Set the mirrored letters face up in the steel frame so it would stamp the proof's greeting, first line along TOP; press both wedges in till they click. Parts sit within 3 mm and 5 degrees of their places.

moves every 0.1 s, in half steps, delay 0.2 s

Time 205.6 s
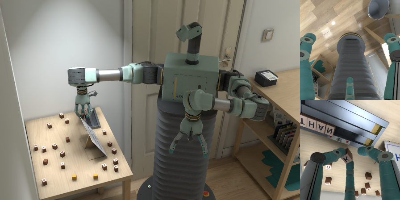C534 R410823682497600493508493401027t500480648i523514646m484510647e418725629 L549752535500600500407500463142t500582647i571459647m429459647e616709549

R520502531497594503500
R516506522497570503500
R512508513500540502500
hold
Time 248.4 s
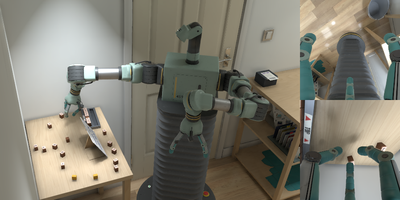C534 R386825686469595497406469488037t500473647i523513646m477513647e416726635 L549752535500600500407500463142t500582647i571459647m429459647e616709549

R451506530503602513500e498470518
R456518533504578511500e491488541
R471520531503548507500e493504533
hold
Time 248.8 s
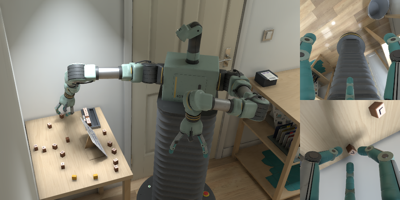C534 R377826691467592520422461549037t500473647i523513646m477513647e417723633 L549752534500600500407500463142t500582647i571459647m429459647e616709549

R497502505
R502496500500502500500
hold
hold
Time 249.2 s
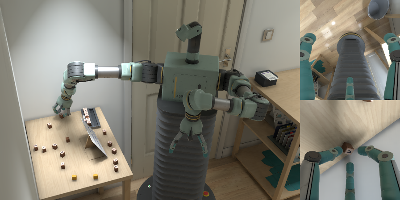C534 R374829694469591526431459560037t500473647i523513646m477513647e416723637 L548752535500600500407500463142t500582647i571459647m429459647e616709549

R503498503
hold
R503504505
R505510505502502500500
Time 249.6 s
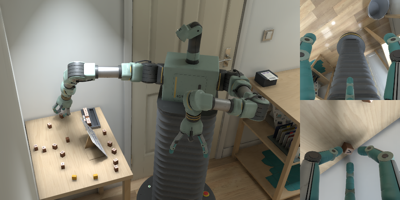C534 R374829694469591526431460560037t500473647i523513646m477513647e416723637 L549752535500600500407500463142t500582647i571459647m429459647e616709549

R505520505
R503526503
R503526503
R503522503
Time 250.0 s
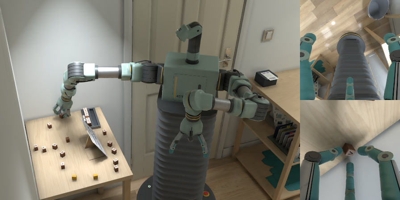C534 R374831694469591527431459560037t500473647i523513646m477513647e416725638 L549752535500600500407500463142t500582647i571459647m429459647e616709549

R504514501
hold
hold
hold
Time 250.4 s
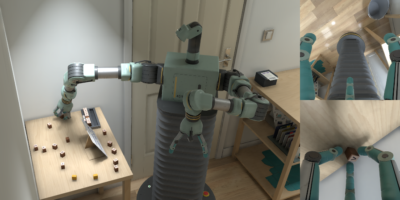C534 R374835694469591527431459560037t500474646i523513646m477513647e415727640 L549752535500600500407500463142t500582647i571459647m429459647e616709549

hold
hold
Ri492495500m508495500
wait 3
Ri498499500
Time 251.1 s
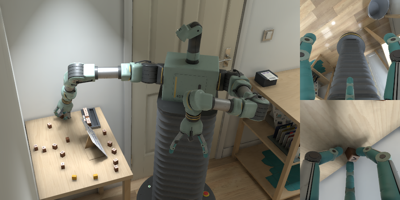C534 R374835694470591527431459560029t500474646i518510647m482510647e415727640 L549752535500600500407500463142t500582647i571459647m429459647e616709549

Ri497499500m503499499
Ri496499500m504499499
Ri495499499
Ri494499499m505499499
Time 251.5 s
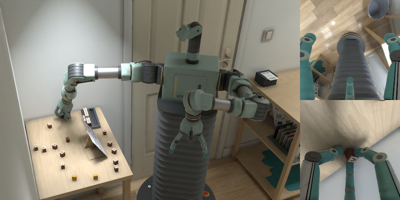C534 R374835694469591527431459560025t500474646i516509647m484509647e415727640 L549752535500600500407500463142t500582647i571459647m429459647e616709549

Ri494499498
Ri494500497m506499498
hold
hold
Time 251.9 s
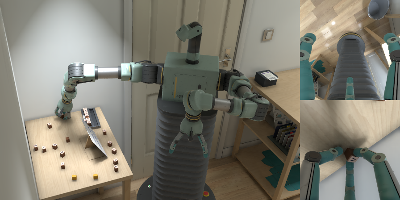C534 R374835694469591527431459560024t500474646i515508648m485509647e415727640 L549752535500600500407500463142t500582647i571459647m429459647e616709549

hold
R502476502
R506452501500502500500
R523432491500504502500i501500500m500500499
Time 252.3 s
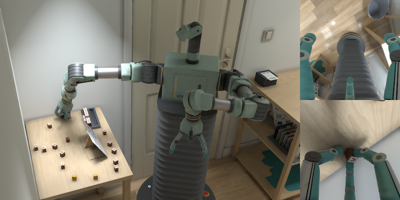C534 R374835694469591527431459560024t500474646i515509647m485508647e415727640 L549752535500600500407500463142t500582647i571459647m429459647e616709549

R545432479498508502500m501500499
R577452467495514503500i499500500m501501499
R596476463495520503500m502501499
R590506470495524503500i496500499m503501499
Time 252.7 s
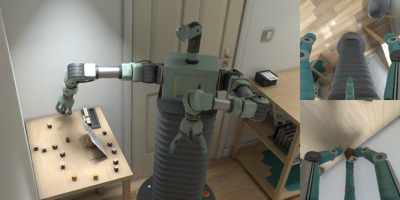C534 R378825692470591528434459563026t500474647i517509647m484509647e417722633 L549752535500600500407500463142t500582647i571459647m429459647e616709549

R568524480498526502500i495499498m503500499
R539536490498522500500
R517540496500516500500
R506544501
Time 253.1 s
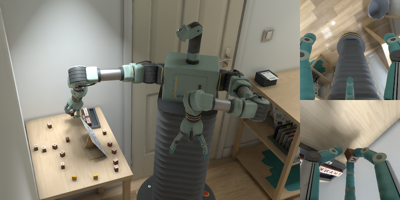C534 R393826687472591530444459572025t500474647i516509647m485510646e420721623 L549752534500600501407500463142t500582647i571459647m429459647e616709549

R503544503
R503530503
hold
R502500500
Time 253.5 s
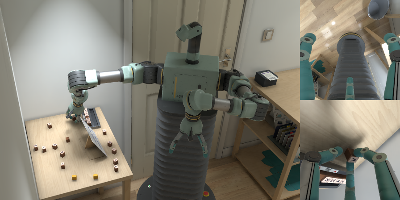C534 R394834686474591531448459575025t500474647i515509647m485509646e420727623 L549752535500600500407500463142t500582647i571459647m429459647e616709549

R502498500498500500500i499500500m501499500
Rm501498500
Rm502498501
Ri507504500m494503500
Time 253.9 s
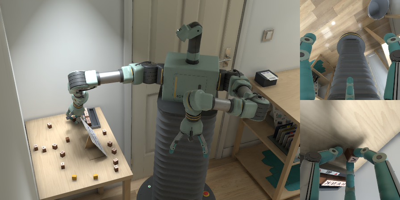C534 R394835686474591531448460575025t500474646i516509647m484509647e419729624 L549752535500600500407500463142t500582647i571459647m429459647e616709549

Ri509506499m490506499
Ri509505498m492506498
Ri504503500m495504500
Ri500500501m500501501
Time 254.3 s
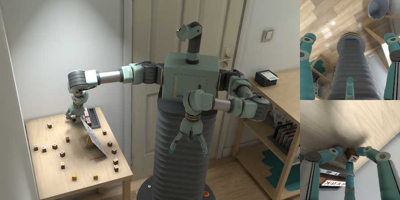C534 R394835686474592531448460575034t500474646i522513646m478512646e419728624 L549752535500600500407500463142t500582647i571459647m429459647e616709549

Ri498499501m501499501
hold
Rm501499500
Ri499499500
hold
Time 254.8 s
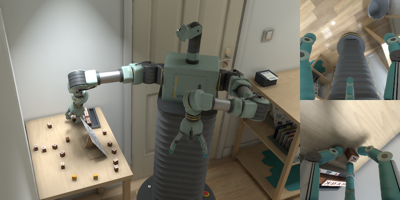C534 R394835686474592531448460575036t500474646i522513647m477513647e419728624 L549752535500600500407500463142t500582647i571459647m429459647e616709549

hold
R502478500
R502460500500496500500
R503454503498480500500
R505464507495458497500i501500500e498486510
R505480513490424492500i501501500
